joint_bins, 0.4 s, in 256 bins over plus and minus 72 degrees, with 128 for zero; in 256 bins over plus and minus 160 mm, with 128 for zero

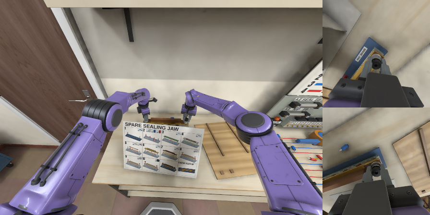R joints 95 14 58 49 91 84 -162, 649 -155 105, 0 0 -100, -21 -98 0, 26. L joints 107 -11 1 48 22 -70 145, 648 145 104, -1 1 -100, 89 45 0, 26. Torso joints 807. Base. Camera 133 4 708, 72 3 -69, 5 -100 0

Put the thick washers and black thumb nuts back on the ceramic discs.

127 127 128 127 128 128 128 42 126 128 128 126 128 128 128 44 128 128 128 128
